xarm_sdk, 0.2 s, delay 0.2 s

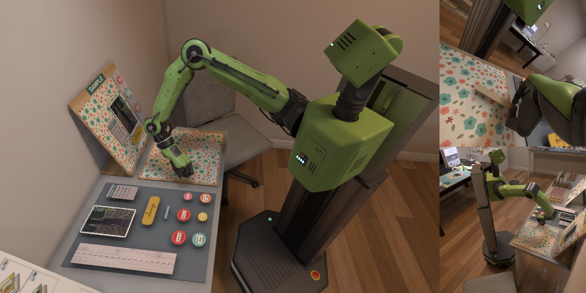R 408 -308 24, 9 11 -99, -42 91 7, 3, tips 18 34 106, 19 59 107, 6 45 65, -10 42 58. Base. Camera 614 260 761, -40 -60 -69, -86 52 4
arm.set_servo_cartesian([407.8, -308.4, 23.6, 176.2, 7.4, -155.7])
arm.set_gripper_position(26)
arm.move_thumb(18.0, 33.7, 106.0)
arm.move_index(18.8, 58.7, 107.5)
arm.move_middle(6.4, 44.5, 64.7)
arm.move_ring(-10.1, 42.1, 57.6)
base.move(0.0, 0.0, 0.0)

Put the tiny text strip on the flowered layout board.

arm.set_servo_cartesian([426.0, -332.1, 52.9, 172.8, 24.6, -156.7])
arm.set_gripper_position(1)
arm.move_thumb(18.4, 36.8, 104.7)
arm.move_index(19.3, 55.4, 105.9)
arm.move_middle(6.4, 44.6, 64.8)
arm.move_ring(-10.1, 41.3, 58.4)
